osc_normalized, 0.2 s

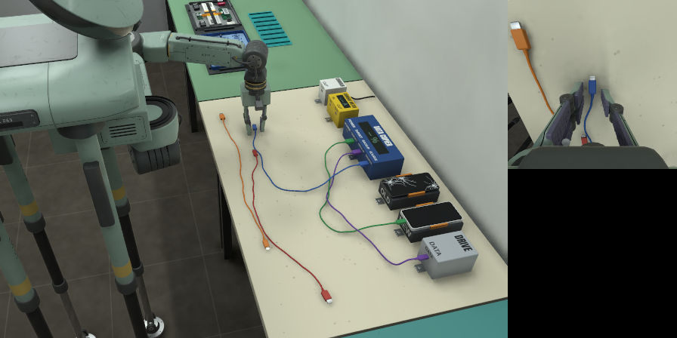R 545 259 18, 0 0 -100, 99 -11 0, 30. Base. Camera 225 -994 972, 18 73 -66, 97 -24 0

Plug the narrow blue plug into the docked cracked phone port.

[0.000, 0.000, 0.000, 0.000, 0.000, 0.000, 1.00, 0.000, 0.000, 0.000]
